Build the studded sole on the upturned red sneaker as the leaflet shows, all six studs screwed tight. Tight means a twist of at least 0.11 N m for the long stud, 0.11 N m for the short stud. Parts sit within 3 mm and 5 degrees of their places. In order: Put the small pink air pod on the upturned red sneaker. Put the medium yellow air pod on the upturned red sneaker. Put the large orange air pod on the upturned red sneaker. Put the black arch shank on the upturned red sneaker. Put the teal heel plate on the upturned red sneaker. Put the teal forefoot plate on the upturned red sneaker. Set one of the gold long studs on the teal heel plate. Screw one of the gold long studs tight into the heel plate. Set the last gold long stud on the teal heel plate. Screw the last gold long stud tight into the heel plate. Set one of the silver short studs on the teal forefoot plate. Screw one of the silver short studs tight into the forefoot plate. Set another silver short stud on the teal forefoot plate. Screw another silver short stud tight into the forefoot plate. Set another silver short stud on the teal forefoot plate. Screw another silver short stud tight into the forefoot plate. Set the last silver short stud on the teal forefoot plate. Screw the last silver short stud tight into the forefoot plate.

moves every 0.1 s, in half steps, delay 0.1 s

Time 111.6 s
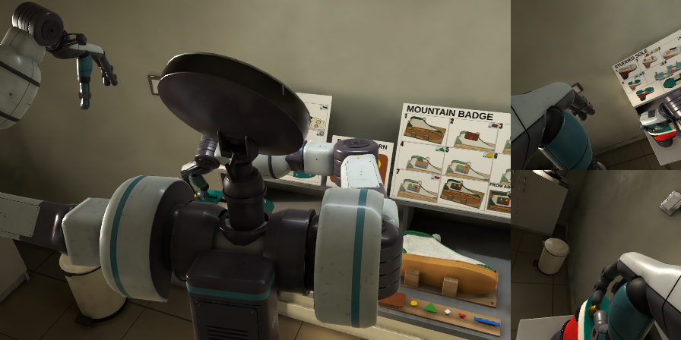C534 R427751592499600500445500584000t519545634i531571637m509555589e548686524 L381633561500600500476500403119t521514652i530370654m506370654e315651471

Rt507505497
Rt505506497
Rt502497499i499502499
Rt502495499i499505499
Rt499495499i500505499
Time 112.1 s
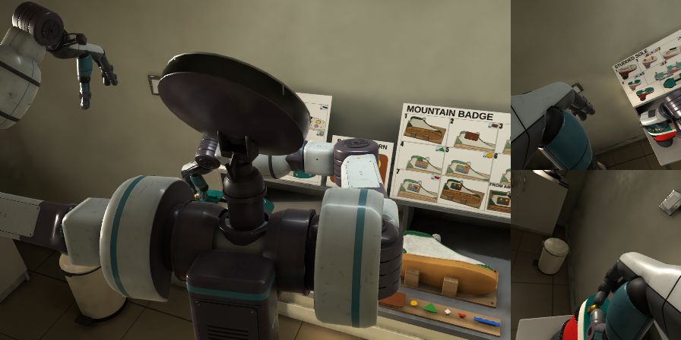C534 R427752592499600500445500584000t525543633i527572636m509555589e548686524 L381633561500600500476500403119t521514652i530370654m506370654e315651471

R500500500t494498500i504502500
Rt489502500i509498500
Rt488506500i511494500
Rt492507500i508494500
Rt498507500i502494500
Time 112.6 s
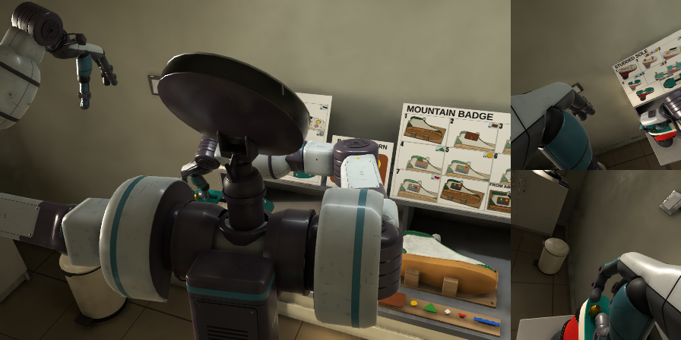C534 R427752592499600500445500584000t513543633i537572636m509555589e548686524 L381633561500600500476500403119t521514652i530370654m506370654e315651471

Rt504507499i497493498
Rt506507499i495492498
Rt506504499i496495498
Rt506503499i496495498
Rt507503498i495496497
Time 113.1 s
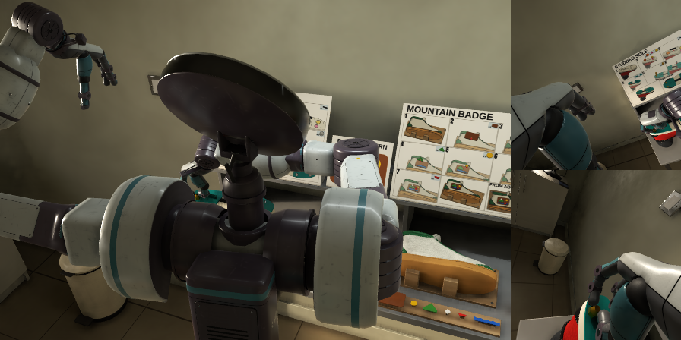C534 R427751592499600500445500584000t513548633i537568637m509555589e548686524 L381633561500600500476500403119t521514652i530370654m506370654e315651471

Rt508503498
Rt509503497i495496496
Rt508504497i495495496
Rt507505497i495495496
Rt507505497
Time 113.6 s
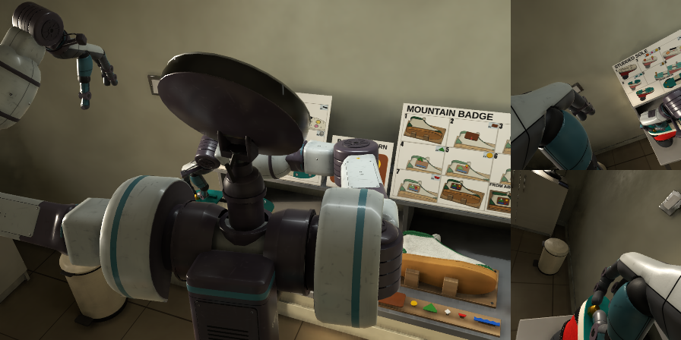C534 R427751592499600500445500584000t521544634i530572637m509555589e548686524 L381633561500600500476500403119t521514652i530370654m506370654e315651471

hold
Rt502499499i499501499
Rt501496499i499504499
Rt501495499
Rt497496500i503503500
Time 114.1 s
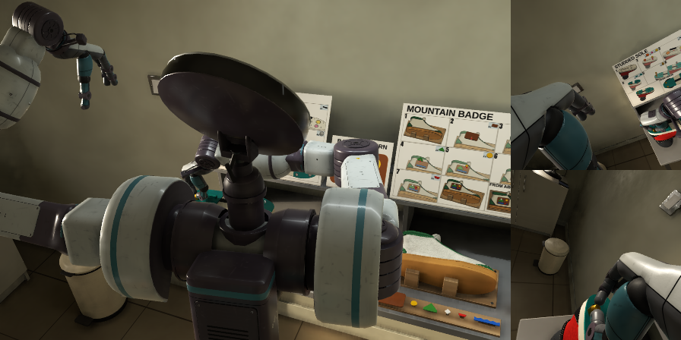C534 R427752592499600500445500584003t525542633i527574636m509555589e548686524 L381633561500600500476500403119t521514652i530370654m506370654e315651471

Rt491500500i508499500
Rt487505500i511496500
Rt489507500i509494500
Rt496507500i504494500
Rt502507500i498493499
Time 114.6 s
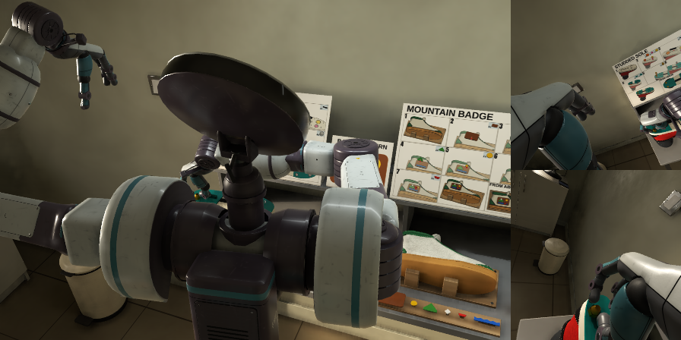C534 R427752592499600500445500584000t511545633i538571636m509555589e548686524 L381633561500600500476500403119t521514652i530370654m506370654e315651471

Rt506507499i495493498
Rt506505499
Rt506503499
Rt507503498i497495497
Rt507503498i495496497
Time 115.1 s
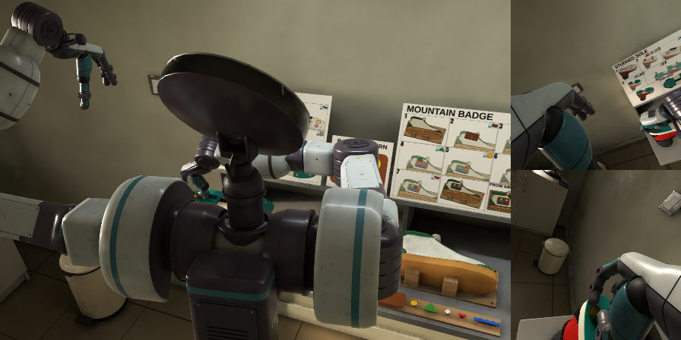C534 R427751592499600500445500584000t514548634i536569637m509555589e548686524 L381633561500600500476500403119t521514652i530370654m506370654e315651471

Rt508503497i495496496
Rt508504497i494496496
Rt508504497
Rt507505497i496494496
Rt506505497
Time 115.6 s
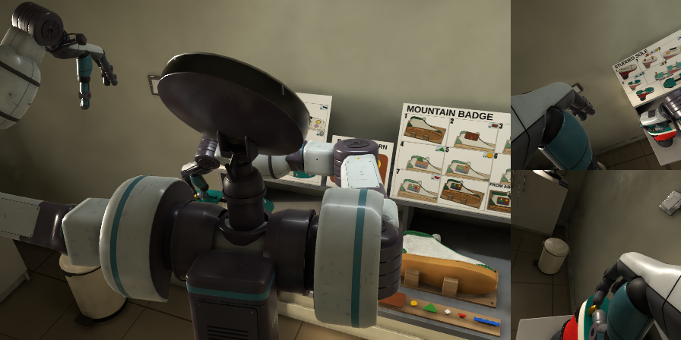C534 R427751592499600500445500584000t522544634i529572637m509555589e548686524 L381633561500600500476500403119t521514652i530370654m506370654e315651471

Rt503499499i499500499
Rt502497499i500503499
Rt501495500i499505500
Rt498496500i501504500
Rt493499500i506501500
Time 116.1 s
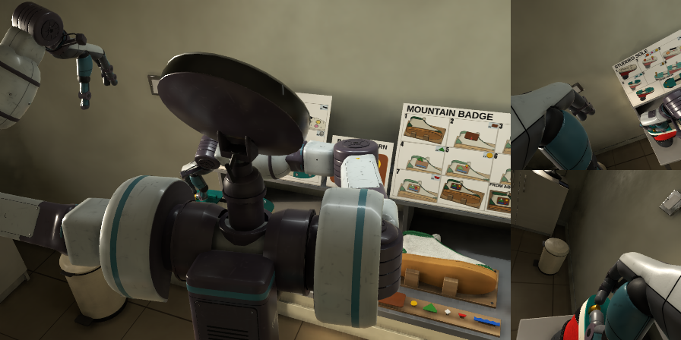C534 R427752592499600500445500584005t525540633i526575636m509555589e548686524 L381633561500600500476500403119t521514652i530370654m506370654e315651471

Rt488503500i510497500
Rt488506500i511494500
Rt493506500i506494500
Rt500507500i501493499
Rt505507499i496493498
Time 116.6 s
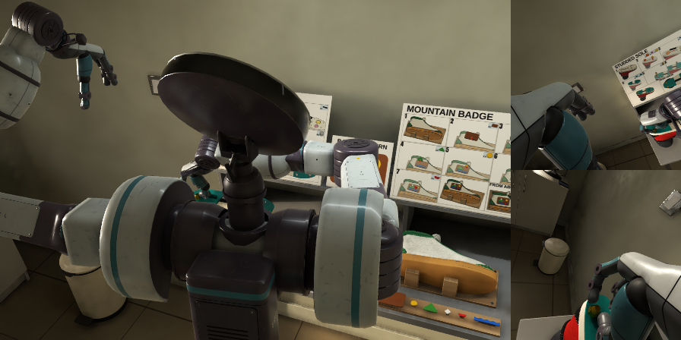C534 R427752592499600500445500584000t512545633i539570636m509555589e548686524 L381633561500600500476500403119t521514652i530370654m506370654e315651471

Rt506507498i495493497
Rt506504499i496495498
Rt506503498i496495497
Rt507503498i496496497
Rt507503497i495496496
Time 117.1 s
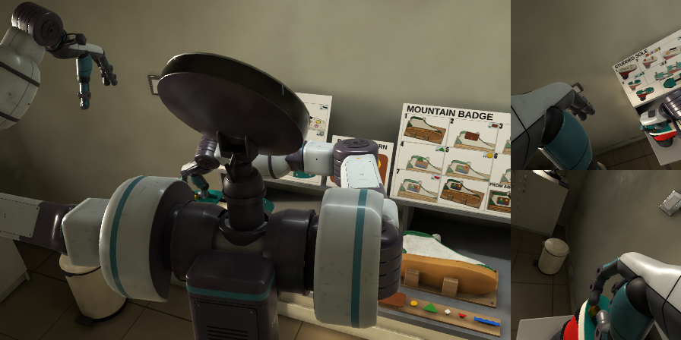C534 R427751592499600500445500584000t515547634i536569637m509555589e548686524 L381633561500600500476500403119t521514652i530370654m506370654e315651471

Rt508504497i495496496
Rt508504497i495495497
Rt508505497i496495497
hold
R499502498t505506497
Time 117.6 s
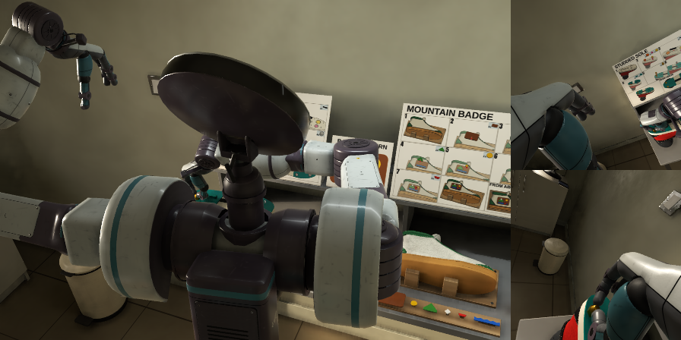C534 R427752592499600500445500584000t523544634i528572637m509555589e548686524 L381633561500600500476500403119t521514652i530370654m506370654e315651471

Rt501498499i499501499
Rt501495499i499504499
Rt500495500
Rt496497500i504503500
Rt491501500i509499500
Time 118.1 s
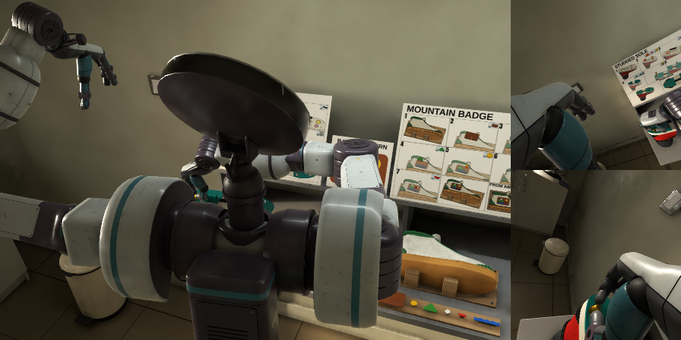C534 R427752592499600500445500584005t525540633i527575636m509555589e548686524 L381633561500600500476500403119t521514652i530370654m506370654e315651471

Rt488505500i512495500
Rt490507500i508494500
Rt496507500i502494500
Rt503507499i497493499
Rt506507499i495492498
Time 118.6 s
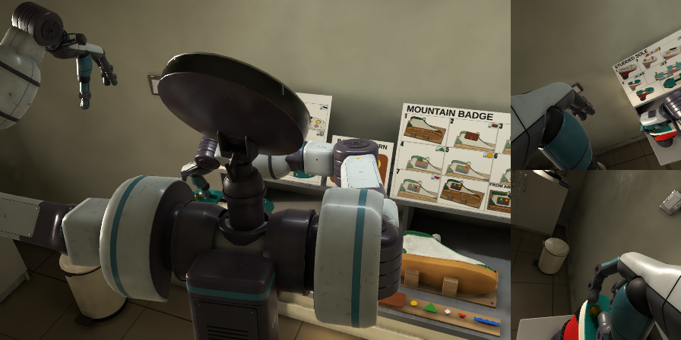C534 R427752592499600500445500584000t512547633i538569636m509555589e548686524 L381633561500600500476500403119t521514652i530370654m506370654e315651471

Rt506504499i495494497
hold
Rt507503498i496496497
Rt508503498
Rt508503497i495496496
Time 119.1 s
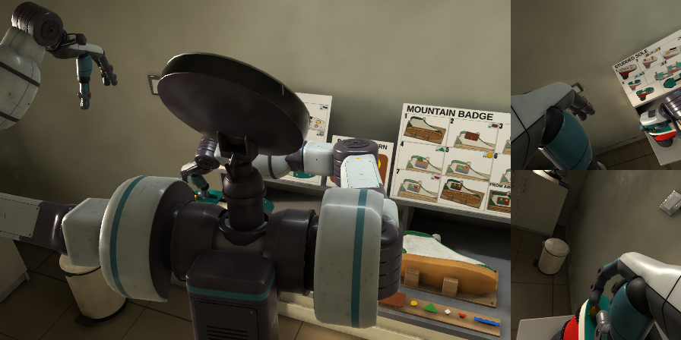C534 R427751592499600500445500584000t515547634i535570637m509555589e548686524 L381633561500600500476500403119t521514652i530370654m506370654e315651471

Rt508504497i495495496
Rt507505497i495495496
Rt507505497
Rt506506497
Rt503499499i499500499
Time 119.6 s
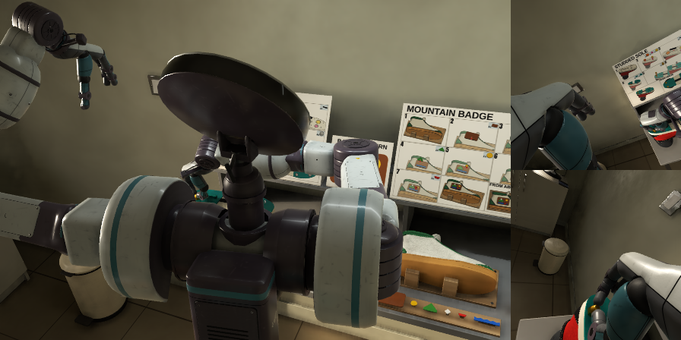C534 R427752592499600500445500584000t523544634i527572637m509555589e548686524 L381633561500600500476500403119t521514652i530370654m506370654e315651471

Rt502496499i499503499
Rt501495499i499505499
Rt497496500i502504500
Rt492500500i507500500
Rt488504500i511496500
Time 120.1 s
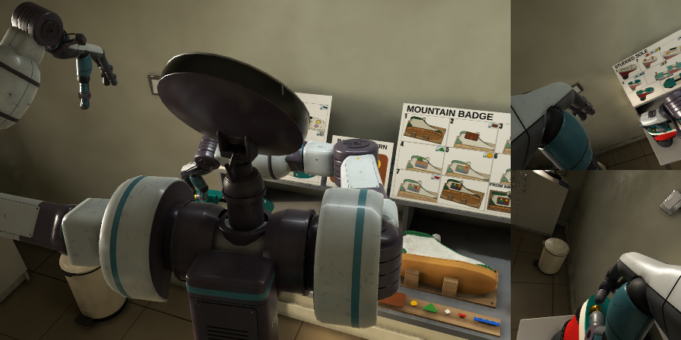C534 R427752592499600500445500584006t524539633i528576636m509555589e548686524 L381633561500600500476500403119t521514652i530370654m506370654e315651471

Rt489506500i510494500
Rt494506500i505494500
Rt500507500i499493499
Rt505508499i495492498
Rt506507498i495493497
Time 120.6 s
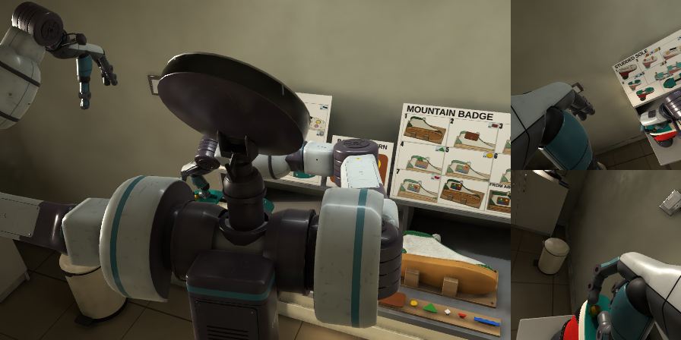C534 R427752592499600500445500584000t513548633i538568635m509555589e548686524 L381633561500600500476500403119t521514652i530370654m506370654e315651471

Rt506504499i496495498
Rt507503498i496496497
Rt508503498i496496497
Rt508503497i495496496
Rt508504497i495495496
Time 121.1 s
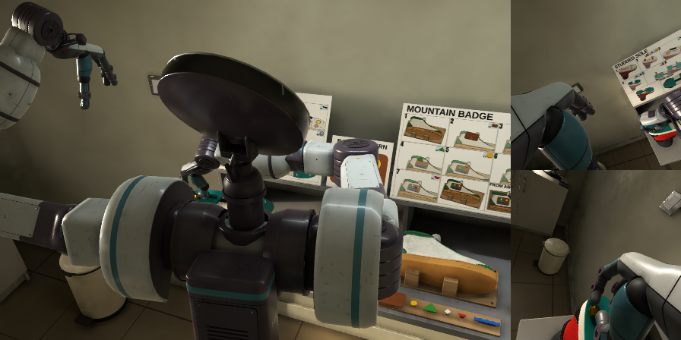C534 R427751592499600500445500584000t516546634i534570637m509555589e548686524 L381633561500600500476500403119t521514652i530370654m506370654e315651471

Rt508504497i496495496
Rt507505497i496494497
Rt506505497i498494497
Rt505506497
Rt502497499i500502499
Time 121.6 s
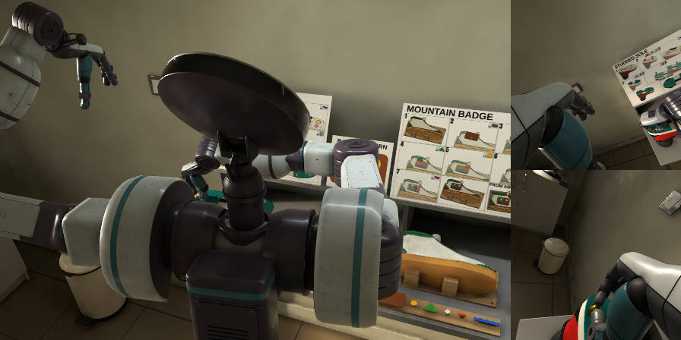C534 R427752592499600500445500584000t524544634i527572637m509555589e548686524 L381633561500600500476500403119t521514652i530370654m506370654e315651471

Rt501495499i499505499
Rt499495499i500505499
Rt494498500i505502500
Rt490502500i510498500
Rt488506500i512494500
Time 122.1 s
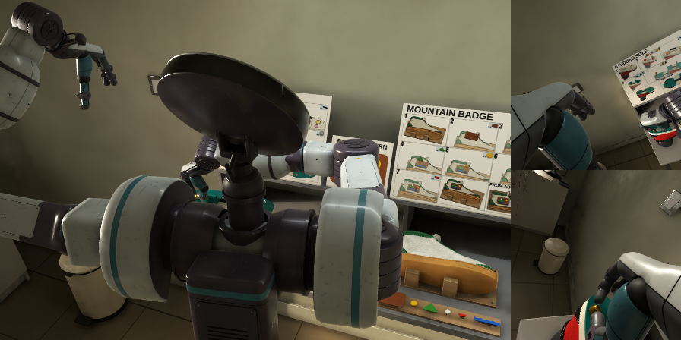C534 R427752592499600500445500584006t521540633i530576636m509555589e548686524 L381633561500600500476500403119t521514652i530370654m506370654e315651471

Rt491507500i507494500
Rt497507500i501493499
Rt504507499i496493498
Rt507507499i495493498
Rt506504499
